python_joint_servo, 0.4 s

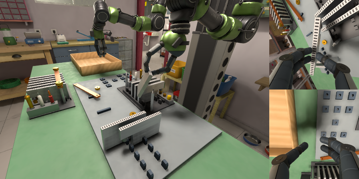R joints 3 14 90 -40 -95 -106, 556 -313 169, 0 0 -100, -12 99 0, 28, tips 0 -23 145, 12 22 146, -12 23 147. L joints -8 -1 112 -9 -110 -29, 527 154 199, 56 -24 -79, -62 51 -60, 7, tips 0 11 145, 12 -12 147, -12 -12 146. Torso joints 824. Base. Camera 804 479 348, -48 -74 -47, -85 53 2
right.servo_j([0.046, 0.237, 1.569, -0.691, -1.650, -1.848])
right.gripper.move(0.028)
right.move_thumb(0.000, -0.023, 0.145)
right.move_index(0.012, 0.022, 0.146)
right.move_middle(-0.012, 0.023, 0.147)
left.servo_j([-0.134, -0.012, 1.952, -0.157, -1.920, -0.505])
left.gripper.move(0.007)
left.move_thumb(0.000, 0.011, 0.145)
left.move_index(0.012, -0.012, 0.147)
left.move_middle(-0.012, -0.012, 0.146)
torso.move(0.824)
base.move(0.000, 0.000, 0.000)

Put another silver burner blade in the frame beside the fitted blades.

right.move_thumb(0.000, -0.022, 0.146)
left.servo_j([-0.210, 0.021, 1.948, -0.406, -1.924, -1.166])
left.gripper.move(0.000)
left.move_thumb(0.000, -0.003, 0.138)
left.move_index(0.012, 0.000, 0.142)
left.move_middle(-0.012, -0.001, 0.142)
